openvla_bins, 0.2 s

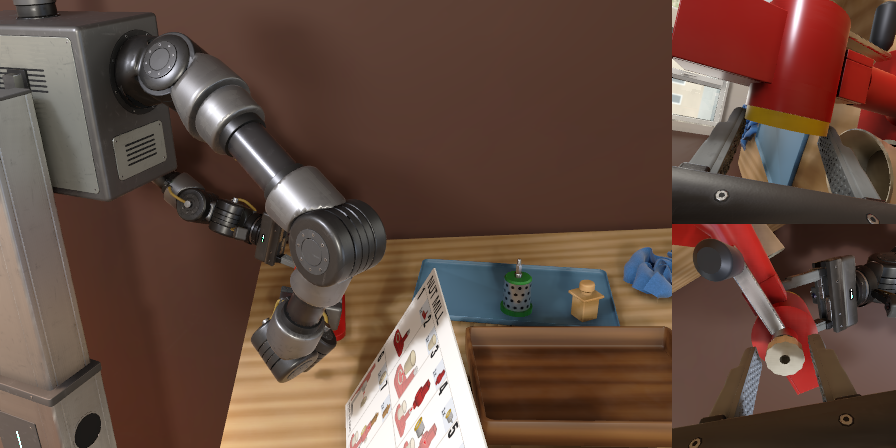R -48 113 1324, -1 -39 92, -98 -19 -8, 43. L -49 59 1445, 89 34 -31, -22 90 38, 64. Base. Camera 769, -4 -92 -40

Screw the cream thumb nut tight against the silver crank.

128 128 128 128 128 128 48 128 128 128 128 128 128 125 128 128 128
